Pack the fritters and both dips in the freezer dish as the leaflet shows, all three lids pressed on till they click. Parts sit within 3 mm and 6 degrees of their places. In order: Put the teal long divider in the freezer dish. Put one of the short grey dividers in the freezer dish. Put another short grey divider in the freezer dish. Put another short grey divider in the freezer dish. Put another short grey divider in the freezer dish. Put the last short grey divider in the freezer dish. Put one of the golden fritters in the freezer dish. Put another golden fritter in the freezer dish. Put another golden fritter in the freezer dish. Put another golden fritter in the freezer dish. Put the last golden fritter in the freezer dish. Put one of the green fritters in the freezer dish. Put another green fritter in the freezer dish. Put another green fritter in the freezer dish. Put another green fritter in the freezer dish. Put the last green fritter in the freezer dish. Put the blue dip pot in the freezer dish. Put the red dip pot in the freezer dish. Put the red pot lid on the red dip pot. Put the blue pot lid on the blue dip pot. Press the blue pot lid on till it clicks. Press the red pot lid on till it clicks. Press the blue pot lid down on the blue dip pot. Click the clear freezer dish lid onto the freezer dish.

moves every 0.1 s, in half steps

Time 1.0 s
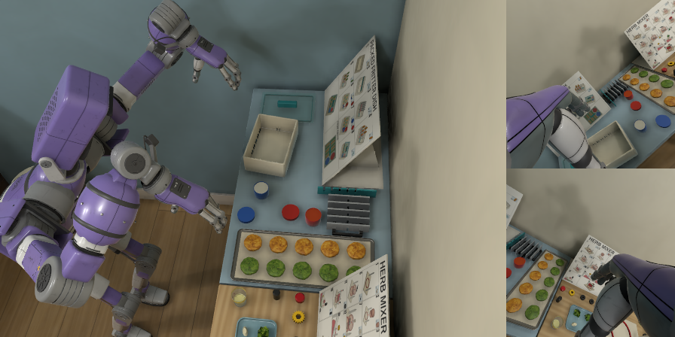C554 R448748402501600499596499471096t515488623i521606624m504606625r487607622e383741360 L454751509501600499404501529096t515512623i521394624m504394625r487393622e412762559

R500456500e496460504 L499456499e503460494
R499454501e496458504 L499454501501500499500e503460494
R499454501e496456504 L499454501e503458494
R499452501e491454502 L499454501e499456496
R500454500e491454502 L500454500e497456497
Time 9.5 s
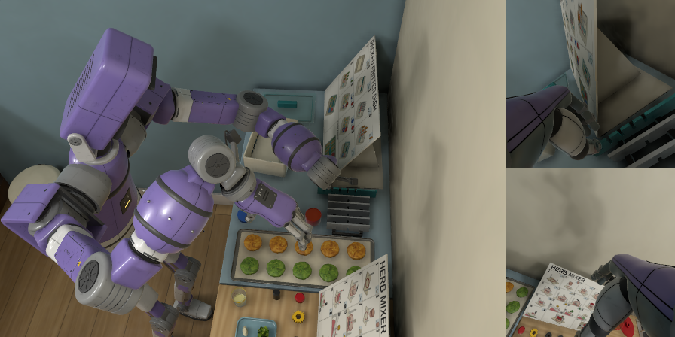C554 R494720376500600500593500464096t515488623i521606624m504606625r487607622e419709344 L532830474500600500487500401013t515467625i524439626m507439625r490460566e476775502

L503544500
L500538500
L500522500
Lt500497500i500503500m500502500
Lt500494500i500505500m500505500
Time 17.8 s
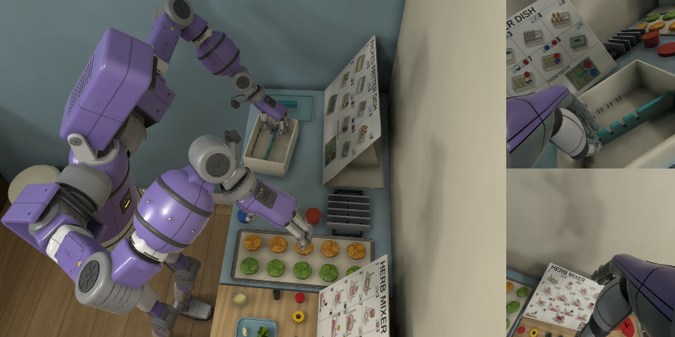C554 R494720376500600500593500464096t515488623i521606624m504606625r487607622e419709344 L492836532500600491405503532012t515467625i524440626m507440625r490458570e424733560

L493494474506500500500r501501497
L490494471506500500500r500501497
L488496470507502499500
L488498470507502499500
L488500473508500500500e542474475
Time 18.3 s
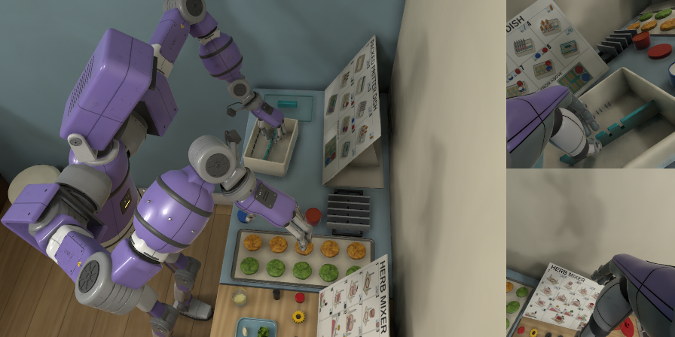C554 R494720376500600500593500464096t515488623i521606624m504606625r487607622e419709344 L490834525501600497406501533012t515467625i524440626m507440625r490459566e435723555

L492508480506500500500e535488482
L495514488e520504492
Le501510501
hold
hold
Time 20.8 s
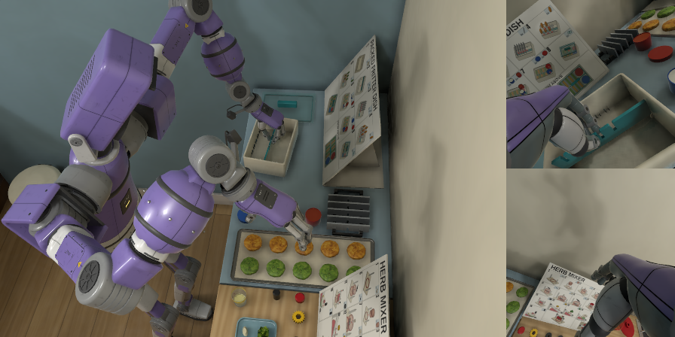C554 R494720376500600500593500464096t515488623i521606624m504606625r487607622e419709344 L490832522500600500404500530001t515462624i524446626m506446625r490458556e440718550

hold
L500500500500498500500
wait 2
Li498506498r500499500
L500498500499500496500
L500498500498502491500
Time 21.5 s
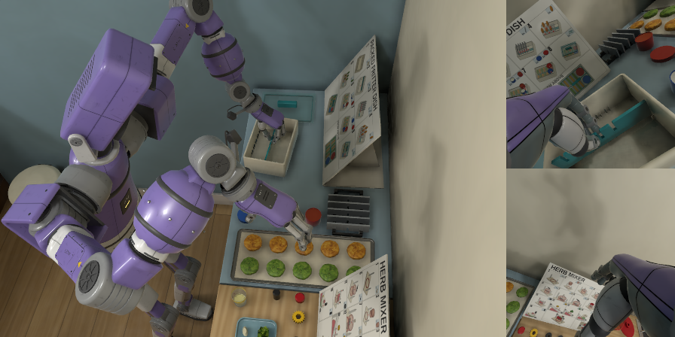C554 R494720376500600500593500464096t515488623i521606624m504606625r487607622e419709344 L490832522501600500404501528000t515461624i524447626m506446625r490457556e440718550

L499500499496502490500
L497502500498502491500
L499508499
L500514500499500499500
L500518500
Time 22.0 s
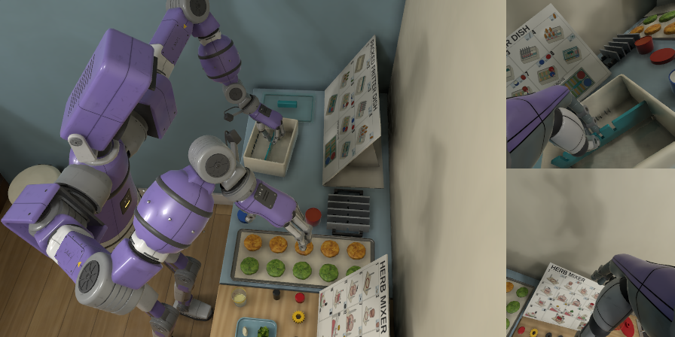C554 R494720376500600500593500464096t515488623i521606624m504606625r487607622e419709344 L490833522506600498405507530001t515462624i524446626m506446625r490457556e438721553

L499518499
L499512499
L500506497t501493498i499505498m500503499
L500502497t500498499i500502499m500501499
Lt500501500i500499500m500499500
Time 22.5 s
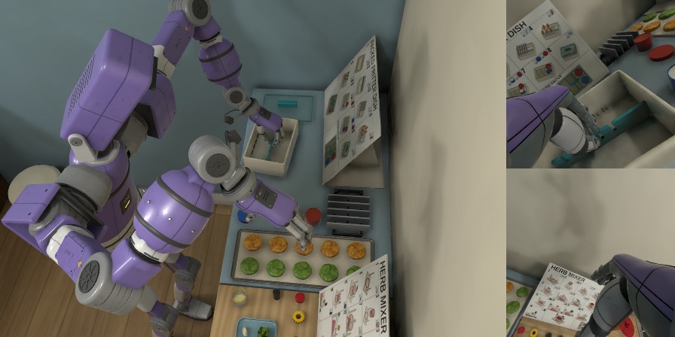C554 R494720376500600500593500464096t515488623i521606624m504606625r487607622e419709344 L490836522506600497405507529001t515462624i524446626m506446625r490457556e438724553

Lt500501500i500498500
Lt500501500i500498500m500498500
L500500500t500502500i500497500m500497500
Lt501503500i500497500m500496500
Lt501502500i500496500r500502504
Lr500501505
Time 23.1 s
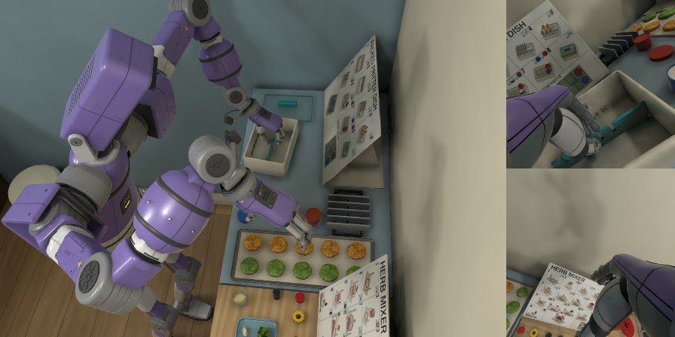C554 R494720376500600500593500464096t515488623i521606624m504606625r487607622e419709344 L490836522506600497405507529010t515466624i524441626m506441625r490457557e438724553

Lr500501505
Lr500501505
Lr500501504
Lr500501503
hold
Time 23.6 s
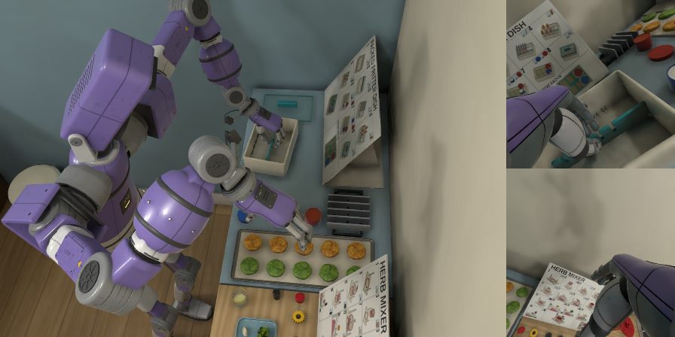C554 R494720376500600500593500464096t515488623i521606624m504606625r487607622e419709344 L490836522506600497405507529011t515466624i524440626m506440625r490460566e438724553

hold
Lr500500501
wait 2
Le509494495
Le520488487
Le529486481
Le533484477
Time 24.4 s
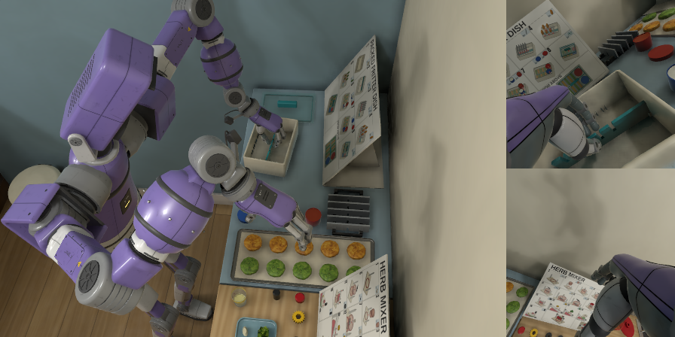C554 R494720376500600500593500464096t515488623i521606624m504606625r487607622e419709344 L490836522506600497405507529011t515466624i524440626m506440625r490460566e442722551

Le532484476
Le538486470
Le541482465
Le544484462
Le544488459
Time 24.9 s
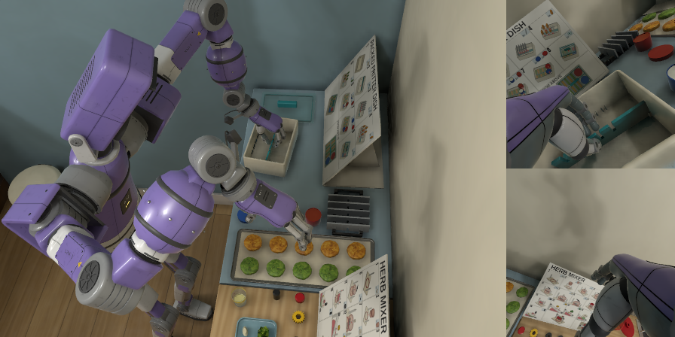C554 R494721376500600500593500464096t515488623i521606624m504606625r487607622e419709344 L490836522506600497405507529011t515466624i524440626m506440625r490460566e452718543

Le532492470
hold
hold
hold
hold
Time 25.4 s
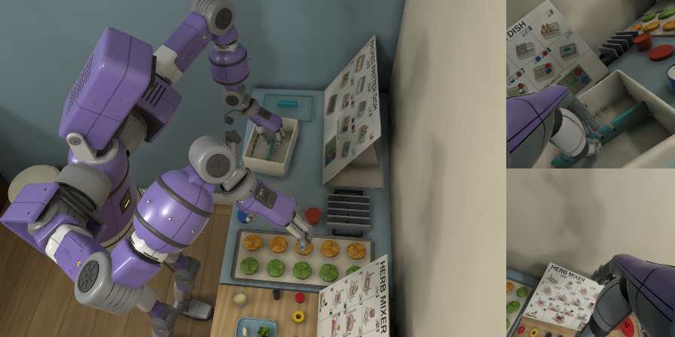C554 R494720376500600500593500464096t515488623i521606624m504606625r487607622e419709344 L490836522506600497405507529011t515466624i524440626m506440625r490460566e456717539

L500466500
L501432499
L512402495501500501500
L519392494501500504500
L529380493503500506500
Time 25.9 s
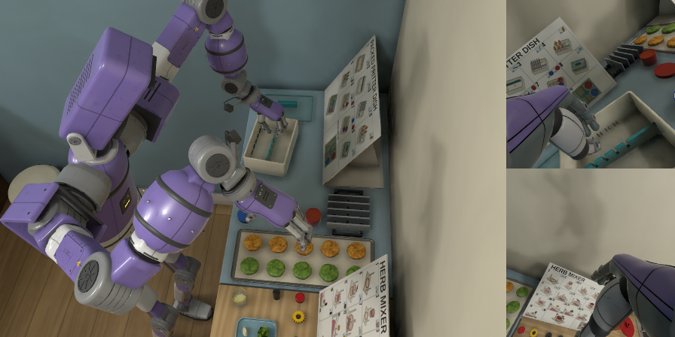C554 R494720376500600500593500464096t515488623i521606624m504606625r487607622e419709344 L492818521506600498405506529011t515466624i524440626m506440625r490460566e451700532

L533386491501500507500e421418483
L529406493501500507500e416450507
L523426495501498504500e415482535
L520436495501498504500
L517444495
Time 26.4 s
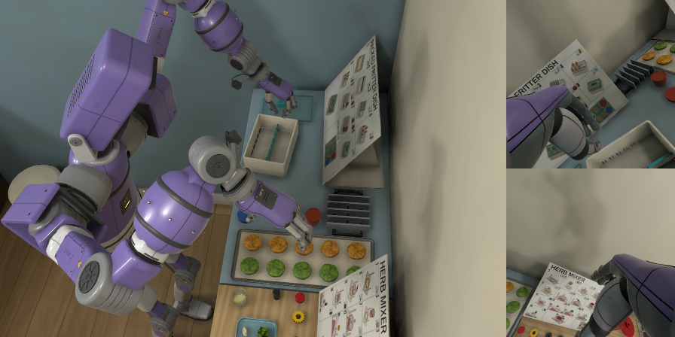C554 R494720376500600500593500464096t515488623i521606624m504606625r487607622e419709344 L498795519500600499404501529011t515466624i524439626m506440625r490460566e429690537

L510470499501500501500e453536552
hold
hold
hold
hold
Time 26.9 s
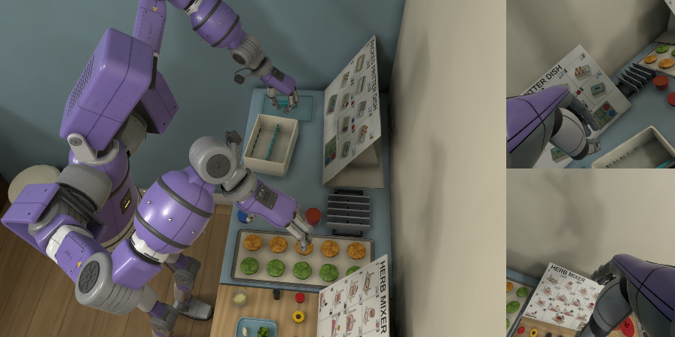C554 R494720376500600500593500464096t515488623i521606624m504606625r487607622e419709344 L500791519500600500404500529011t515466624i524439626m506440625r490460566e423694544

hold
L499500501
hold
hold
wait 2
L501504499500502500500
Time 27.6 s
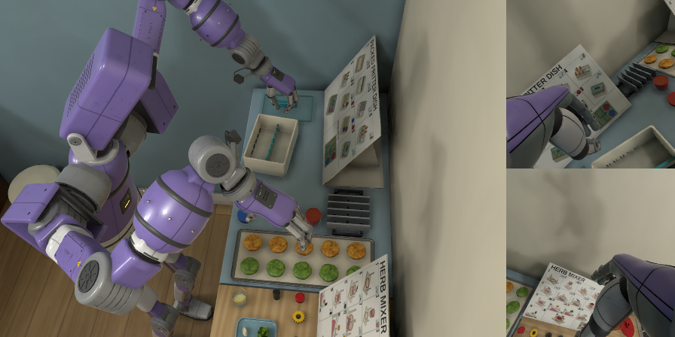C554 R494720376500600500593500464096t515488623i521606624m504606625r487607622e419709344 L499791519500600500404500529011t515466624i524439626m506440625r490460566e423694544

L503508497501506501500
L509514495504512502500
L512520492504516502500e510540526
L516526488504520502500e513552532
L519528482506524500500e516566535
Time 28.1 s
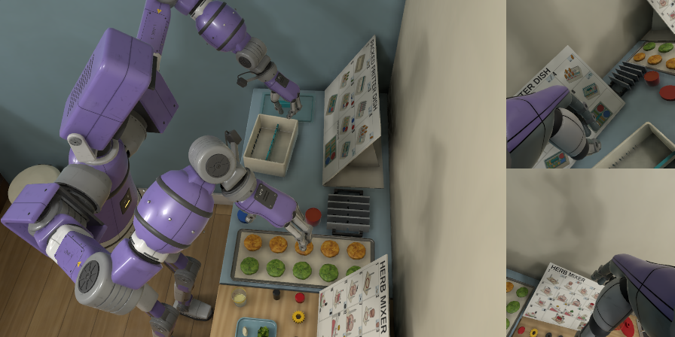C554 R494720376500600500593500464096t515488623i521606624m504606625r487607622e419709344 L502796517499600503409497541011t515466624i524439626m506440625r490460566e425703549

L524532475507528502500e521576535
L527534470507532502500e528586531
L530536462506536500500e531596528
L530536456504538499500e539606519
L530534447504542499500e539606510
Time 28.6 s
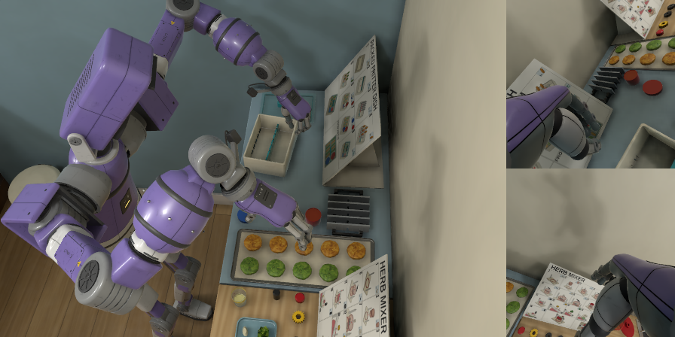C554 R494720376500600500593500464096t515488623i521606624m504606625r487607622e419709344 L509805508500600509426494567011t515466624i524439626m506440625r490460566e432726557

L531532439504544499500e547612498
L530528432503546497500
L528524425502548496500
L524520423502548496500
L520514419500548497500
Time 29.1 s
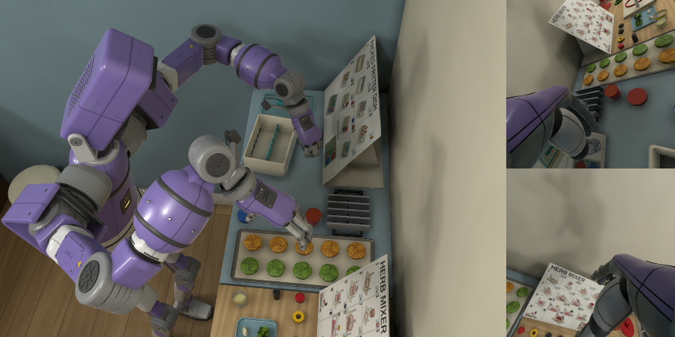C554 R494720376500600500593500464096t515488623i521606624m504606625r487607622e419709344 L516811489506599509460494592011t515466624i524439626m506440625r490460566e445754552

L515510416497548497500
L512504421496544496500e545572442
L506502424496542496500e541566441
L504500431496538496500e536552442
L501498439496534496500e530540447
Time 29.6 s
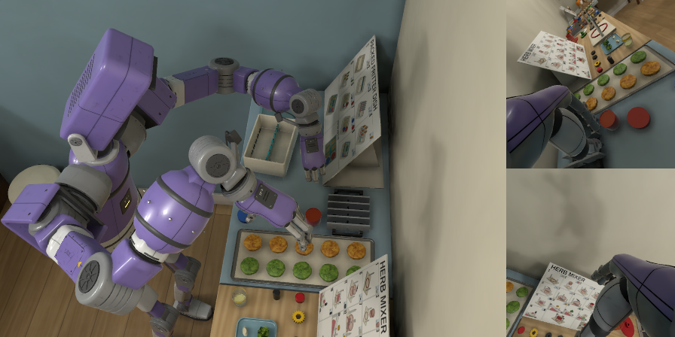C554 R494720376500600500593500464096t515488623i521606624m504606625r487607622e419709344 L519812469512599502497498600011t515466624i524439626m506440625r490460566e457772537

L501494448496528496500e523530454
L499498460497522497500e518524464
L500496473499514499500e512514475
L499498487500506500500
hold
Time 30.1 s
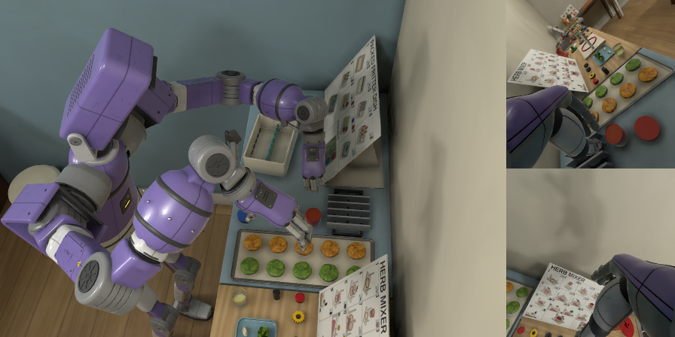C554 R494720376500600500593500464096t515488623i521606624m504606625r487607622e419709344 L519811461514599499512500599011t515466624i524439626m506440625r490460566e461777529

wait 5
L501500499
hold
hold
hold
L532518473499502499500t500501500m500499500
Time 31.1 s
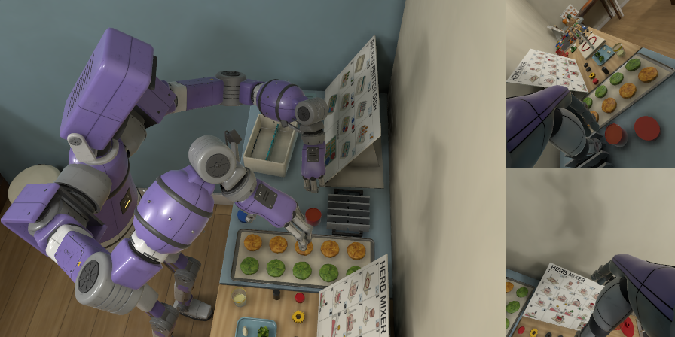C554 R494720376500600500593500464096t515488623i521606624m504606625r487607622e419709344 L519811461514599499511500599011t515466624i524439626m506440625r490460566e461777528

L566536445
L582550430500502497500
L582554430500502494500
L576554435
L567548443500502494500
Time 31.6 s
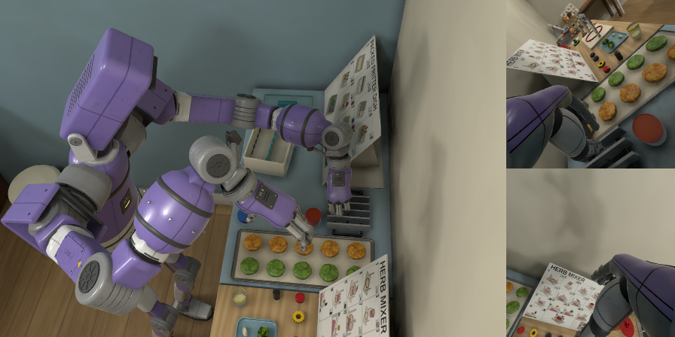C554 R494720376500600500593500464096t515488623i521606624m504606625r487607622e419709344 L538823445515599498513500599013t515467624i524439626m506439625r490460566e472780504

L543532463
L519514485
hold
hold
L500518503499500499500
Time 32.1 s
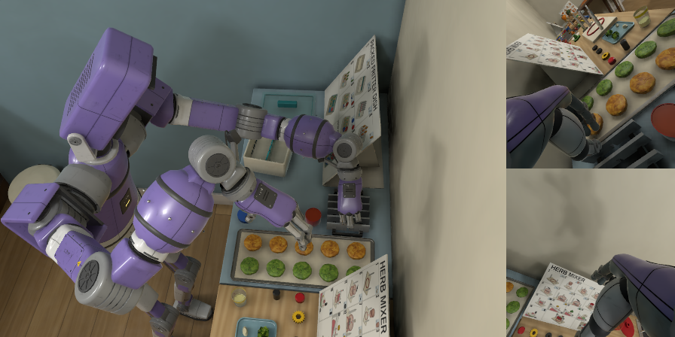C554 R494720376500600500593500464096t515488623i521606624m504606625r487607622e419709344 L543827441517598498514500599013t515467624i524439626m506439625r490460566e475778495

L501538501
L501546501
L500538500
L499524501
L500510500t500498500i500504500m500503500
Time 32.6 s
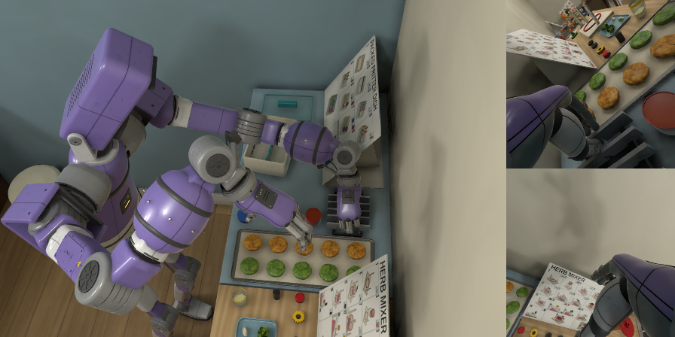C554 R494720376500600500593500464096t515488623i521606624m504606625r487607622e419709344 L543836441517598497514501599013t515467624i524439626m506439625r490460566e474780492

L500500500499500499500t500495500i500506500m500505500
Li500506499m500505500
L500500500t500496500i500507499m500505500
Li500503500m500505500
Lt500499500i499501500m500501500
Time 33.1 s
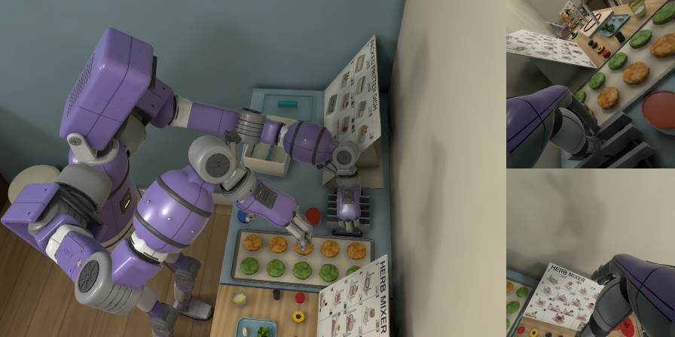C554 R494720376500600500593500464096t515488623i521606624m504606625r487607622e419709344 L543836441518598496514501599002t515464625i525446626m506446626r490460566e474780493

Lt500494498i499502499m500501499r500500499
Lt501489496i499504498m500502498r500500497
Lt501489496i499505498m500504498
Li498506498m499505498r500500497
Lr500500497
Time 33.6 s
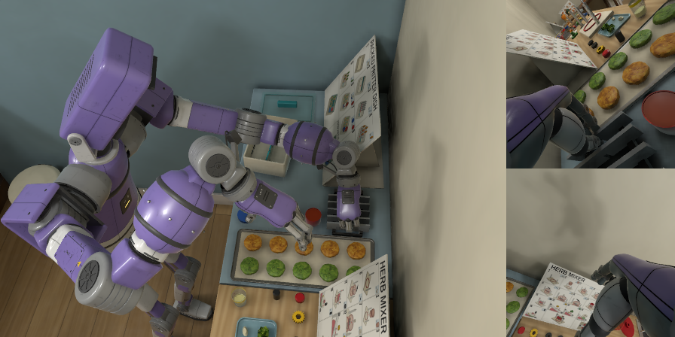C554 R494720376500600500593500464096t515488623i521606624m504606625r487607622e419709344 L543836441518598496514501599001t515462624i524446626m506446625r490460563e474780493

hold
Lr500500497
hold
L500496500r500499497
L500480500
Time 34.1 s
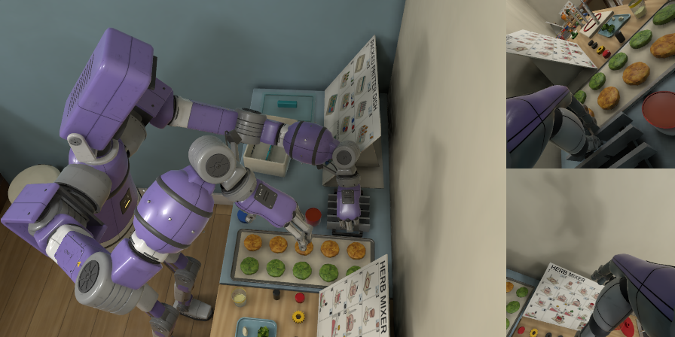C554 R494720376500600500593500464096t515488623i521606624m504606625r487607622e419709344 L543835441518598496514501599001t515462624i523446626m506446625r490459558e474780493

L498460504
L491444519500498500500r500499498
L479440542
L462454571501496501500
L448470594501496501500e459504612
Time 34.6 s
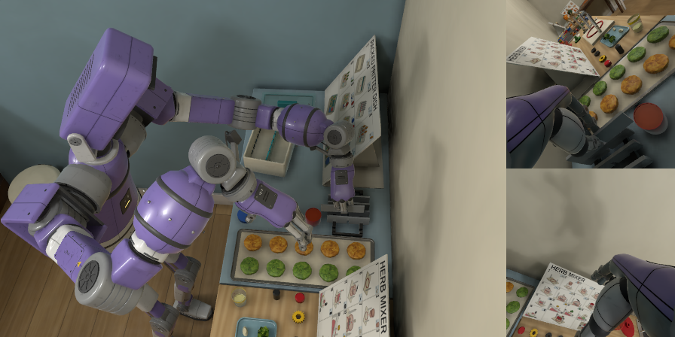C554 R494720376500600500593500464096t515488623i521606624m504606625r487607622e419709344 L538823452518598498512500599001t515462624i523446626m506446625r490458556e471780506

L442480605501494501500
L439480611501494501500
L439482611501494501500
L440484612501494501500
L442488608
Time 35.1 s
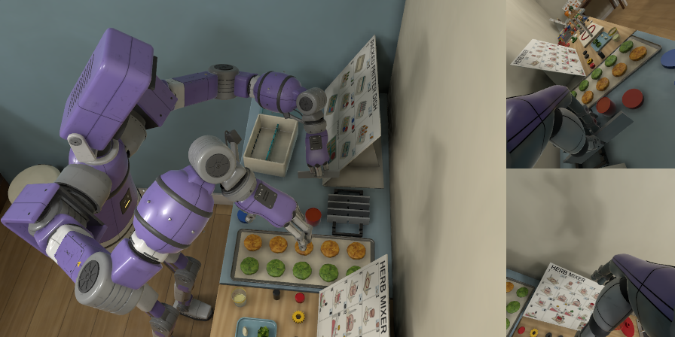C554 R494720376500600500593500464096t515488623i521606624m504606625r487607622e419709344 L522818480519598500506499600001t515462624i523446626m506446625r490458556e456777535

L440488609501496501500
L443490604501494501500
L447490598e440376574
L450492587500498503500e467326550
L453492584501496501500
